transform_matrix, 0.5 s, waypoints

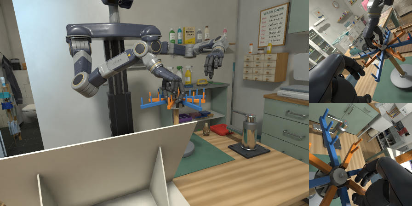R 545 124 244, 13 -5 -99, 66 75 5, 21, tips 14 29 124, 23 65 125, 5 65 125, -10 42 57, -22 41 52. L 444 376 322, 22 -27 -94, -60 72 -35, 40, tips 15 -19 125, 24 -74 125, 6 -74 125, -10 -40 66, -21 -39 59. Base. Camera 1178 -178 402, -92 32 -23, 34 94 -5
right matrix: -0.743 0.658 0.126 0.545 0.658 0.752 -0.046 0.124 -0.125 0.049 -0.991 0.244; gripper: 0.021; thumb: 0.014 0.029 0.124; index: 0.023 0.065 0.125; middle: 0.005 0.065 0.125; ring: -0.010 0.042 0.057; little: -0.022 0.041 0.052
left matrix: -0.769 -0.601 0.219 0.444 -0.640 0.720 -0.270 0.376 0.005 -0.347 -0.938 0.322; gripper: 0.040; thumb: 0.015 -0.019 0.125; index: 0.024 -0.074 0.125; middle: 0.006 -0.074 0.125; ring: -0.010 -0.040 0.066; little: -0.021 -0.039 0.059
base: 0.000 0.000 0.000

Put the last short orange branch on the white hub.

right matrix: -0.743 0.658 0.126 0.545 0.658 0.752 -0.046 0.124 -0.125 0.048 -0.991 0.244; gripper: 0.040; thumb: 0.015 0.019 0.124; index: 0.023 0.075 0.125; middle: 0.006 0.074 0.125; ring: -0.010 0.040 0.064; little: -0.022 0.040 0.058
left matrix: -0.769 -0.601 0.219 0.444 -0.640 0.719 -0.270 0.376 0.005 -0.348 -0.938 0.322; gripper: 0.039; middle: 0.006 -0.074 0.126
